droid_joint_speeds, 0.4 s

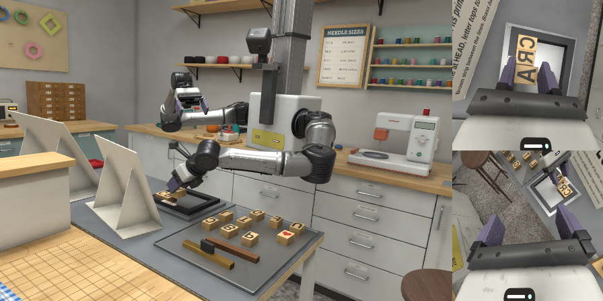R joints 78 32 -47 113 -83 76 2, 471 -36 307, 11 77 -63, 98 -20 -8, 94. L joints 75 40 -77 85 -75 55 -39, 630 138 79, 20 -67 -71, -96 -28 0, 41. Torso joints 270. Base. Camera 1122 1004 409, -61 -77 -20, -79 61 6

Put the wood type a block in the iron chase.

[0.00, 0.00, 0.00, 0.00, 0.00, 0.00, 0.00, 0.00, -0.08, -0.01, -0.01, -0.03, -0.02, -0.05, -0.06, 0.68, 0.000, 0.000, 0.000, 0.000]
